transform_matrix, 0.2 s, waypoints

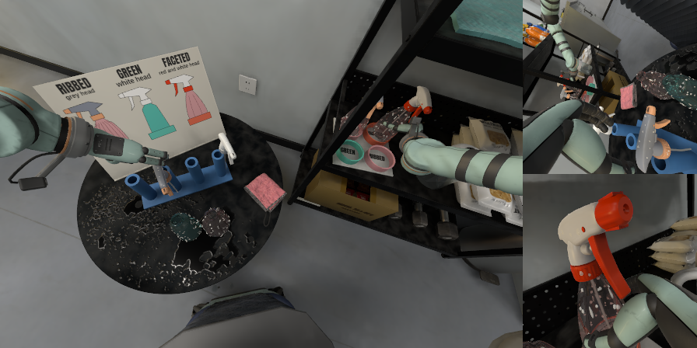R 667 -566 199, 86 12 -50, 14 -99 -1, 57, tips 15 6 105, 18 75 106, 4 78 105. L 579 159 247, 31 -6 -95, 16 99 -1, 54, tips 13 -6 104, 17 -73 105, 3 -73 105. Base. Head -12 34. Camera 334 -19 637, 41 -17 -89, -17 -98 10
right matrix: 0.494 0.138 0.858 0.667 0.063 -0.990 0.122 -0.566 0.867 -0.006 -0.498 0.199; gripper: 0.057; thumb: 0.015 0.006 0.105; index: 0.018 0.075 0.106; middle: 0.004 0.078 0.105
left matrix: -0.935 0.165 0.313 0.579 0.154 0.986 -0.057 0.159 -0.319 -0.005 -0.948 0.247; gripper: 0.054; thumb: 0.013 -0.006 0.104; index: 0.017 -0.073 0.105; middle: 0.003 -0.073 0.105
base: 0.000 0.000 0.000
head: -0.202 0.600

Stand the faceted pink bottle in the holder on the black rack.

right matrix: 0.498 0.112 0.860 0.689 0.057 -0.994 0.096 -0.579 0.865 0.001 -0.501 0.198; gripper: 0.042; thumb: 0.018 0.046 0.094; index: 0.017 0.050 0.103; middle: 0.005 0.062 0.104
left matrix: -0.935 0.165 0.313 0.579 0.154 0.986 -0.058 0.160 -0.318 -0.006 -0.948 0.246; gripper: 0.055
